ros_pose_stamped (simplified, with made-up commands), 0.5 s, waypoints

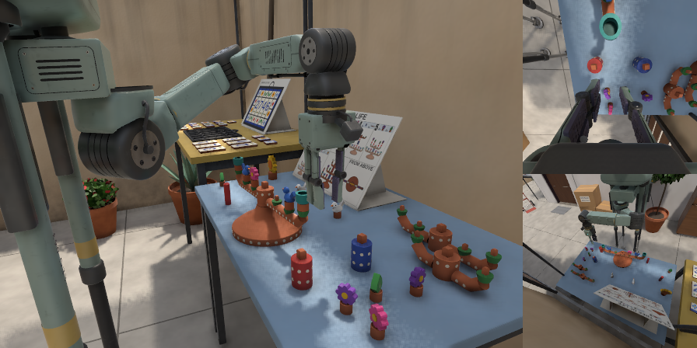R 561 -144 192, 1 0 -100, 100 1 1, 32. Base. Camera 266 -641 408, 31 90 -29, 94 -34 -5
pose: {position: {x: 0.5607, y: -0.1437, z: 0.1919}, orientation: {x: 0.702, y: 0.712, z: 0.002, w: 0.001}}
gripper: {position: 0.0321}
base: {forward: 0.0000, left: 0.0000, turn_left: 0.000}

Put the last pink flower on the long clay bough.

pose: {position: {x: 0.5650, y: -0.2648, z: 0.1533}, orientation: {x: 0.739, y: 0.674, z: 0.001, w: 0.005}}
